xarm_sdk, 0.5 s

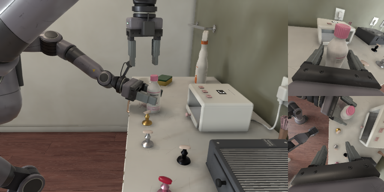R 454 -285 219, 0 0 -100, 92 -39 0, 60. L 560 -234 62, 51 -83 -21, -85 -52 0, 76. Camera 43 -771 357, 60 71 -37, 76 -64 1
right.set_servo_cartesian([453.8, -285.1, 218.6, -179.9, 0.0, 67.1])
right.set_gripper_position(543)
left.set_servo_cartesian([559.8, -234.4, 62.0, 179.5, -77.7, -58.0])
left.set_gripper_position(687)

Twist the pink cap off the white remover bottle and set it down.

right.set_servo_cartesian([453.7, -285.2, 218.5, -179.8, 0.0, 67.1])
left.set_servo_cartesian([560.3, -235.3, 62.0, 179.6, -77.7, -58.1])
left.set_gripper_position(407)
